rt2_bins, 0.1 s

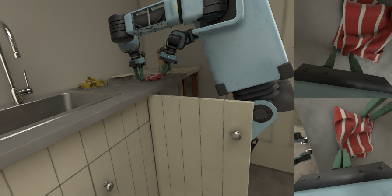R 384 -60 943, 33 21 -92, 94 -4 33, 3. L 514 34 934, -4 -10 -99, -96 28 1, 38. Base. Camera -75 843 1064, 55 -80 -26, -84 -53 -12

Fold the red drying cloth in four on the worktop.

0 129 128 128 128 128 128 213 128 128 130 128 128 128 166 128 128 128
